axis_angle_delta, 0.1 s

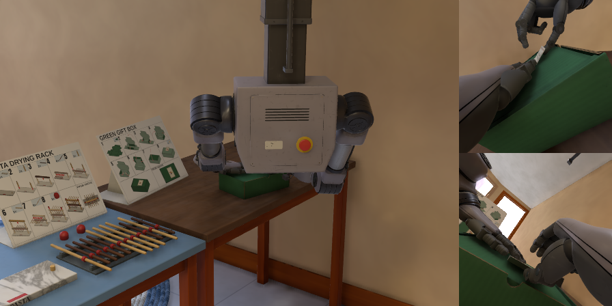R 711 -25 906, 63 55 -55, 45 33 83, 32, tips 15 22 125, 22 69 125, 5 69 125, -11 40 66, -27 38 59. L 709 86 826, 24 -29 -93, -57 73 -37, 30, tips 55 -104 74, 30 -143 97, 5 -153 101, -20 -145 97, -44 -122 85. Base. Camera -1813 244 1707, 96 -5 -28, -5 -100 0

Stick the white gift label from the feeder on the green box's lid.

right position: -0.3 -0.1 -0.2; rotation: -0.56 -0.83 -0.02 0.1; gripper: 3.6; thumb: -0.2 -0.4 0.1; index: 0.0 0.0 0.0; middle: 0.0 0.0 0.0; ring: 0.0 0.0 0.0; little: 0.0 0.0 0.0
left position: -0.3 0.2 -0.7; rotation: 0.66 0.74 0.11 2.0; gripper: 1.5; thumb: 0.0 0.0 0.0; index: -0.1 0.5 0.5; middle: 0.0 0.7 0.8; ring: 0.0 0.2 0.2; little: 0.0 0.0 0.0
base: 0.0 0.0 0.0
